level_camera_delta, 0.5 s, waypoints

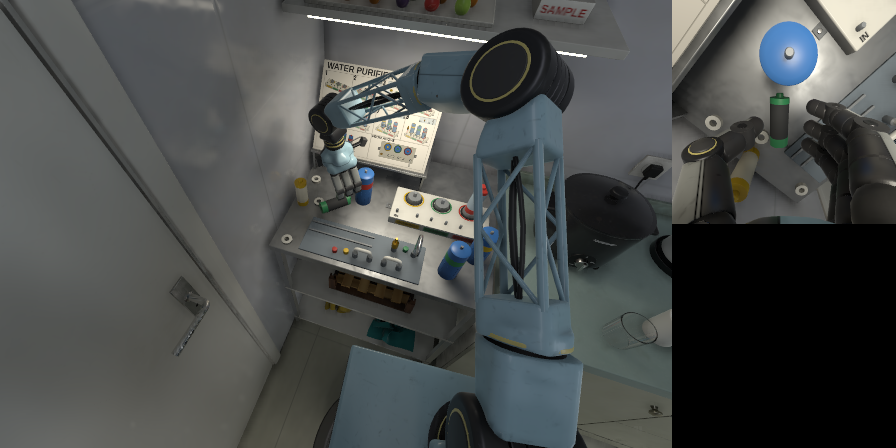R 22 751 716, 14 99 5, 39 -1 -92, 54, tips 0 -40 176, 30 37 178, 0 37 178, -30 38 178. Base. Camera 1674, 0 81 59, 100 0 0

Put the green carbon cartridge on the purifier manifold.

R497593504501498501501t500500500i500500500m500500500r500500500 B500500500
